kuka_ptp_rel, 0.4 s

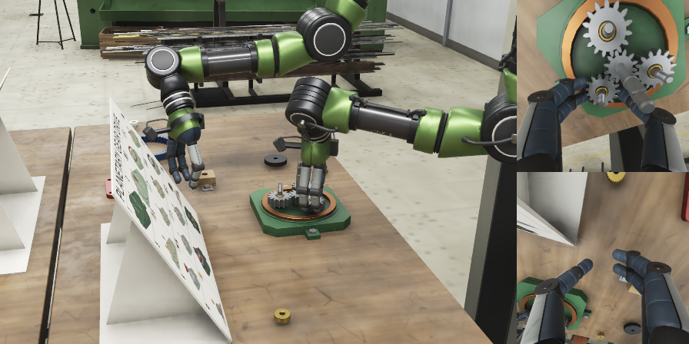R joints 2 30 57 40 -104 70, 611 -162 61, -2 5 -100, 38 -92 -5, 28, tips 0 -23 145, 12 22 147, -12 22 146. L joints -32 -1 97 40 -95 95, 369 -38 46, 0 0 -100, -51 -86 0, 39, tips 0 28 145, 12 -29 146, -12 -27 146. Torso joints 761. Base. Camera 728 1075 622, -19 -89 -41, -98 21 0

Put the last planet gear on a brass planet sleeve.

R: GRIP(27.5)
L: PTP_REL {A1 0.00, A2 0.00, A3 -0.16, A4 0.00, A5 0.12, A6 -0.10}
L: GRIP(50.6)
L: SET_thumb({thumb_x 0.0, thumb_y 12.7, thumb_z 1.3})
L: SET_index({index_x 0.0, index_y -12.7, index_z 1.3})
L: SET_middle({middle_x 0.0, middle_y -11.0, middle_z 0.5})
